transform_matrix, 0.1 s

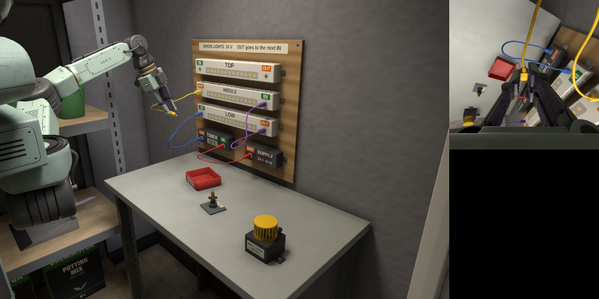R 771 301 1059, 34 -18 -92, 91 29 28, 13. Base. Camera 80 -639 1323, 68 64 -35, 68 -73 -2
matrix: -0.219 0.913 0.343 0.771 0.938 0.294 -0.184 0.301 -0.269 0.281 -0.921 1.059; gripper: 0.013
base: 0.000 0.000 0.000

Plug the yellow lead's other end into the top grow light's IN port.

matrix: -0.420 0.783 0.459 0.784 0.845 0.522 -0.116 0.298 -0.331 0.339 -0.881 1.090; gripper: 0.000
